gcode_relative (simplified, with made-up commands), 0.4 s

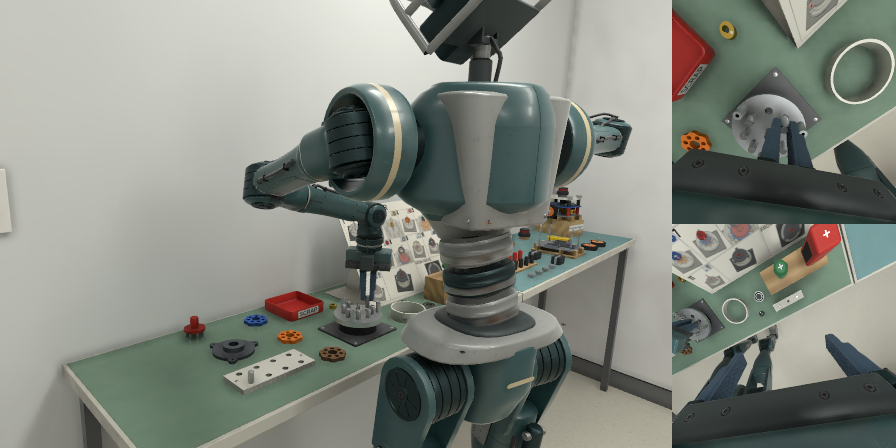R 337 -329 325, -1 0 -100, 1 -100 0, 110. L 376 -21 83, 0 0 -100, -65 -76 0, 11. Base. Camera -599 629 503, 85 -48 -20, -49 -87 2

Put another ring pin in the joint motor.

T2 G91 G1 X-0.7 Y0.1 Z-3.6 A-0.1 B0.0 C0.5 S0.4
